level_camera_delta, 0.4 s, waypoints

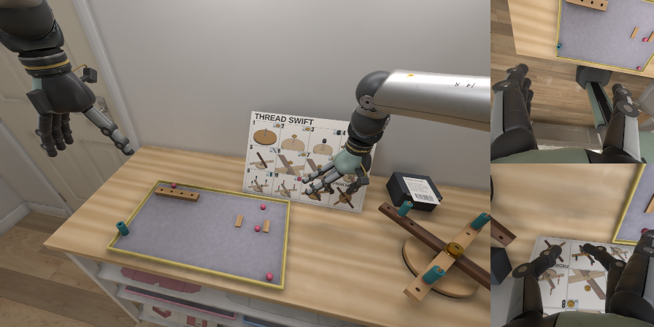R 282 469 445, 0 100 0, -100 0 4, 33, tips 0 -26 145, 23 102 130, 0 25 146, -23 102 129. L -316 258 369, 0 100 0, 99 0 -11, 126, tips 0 76 145, 23 -74 147, 0 -74 147, -23 -74 147. Base. Camera 613, 0 64 77, 100 0 0

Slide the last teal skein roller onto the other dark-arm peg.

R502500500500500500501t500500500i500502499m500500500r500499500 L503499500500500500500 B495522541
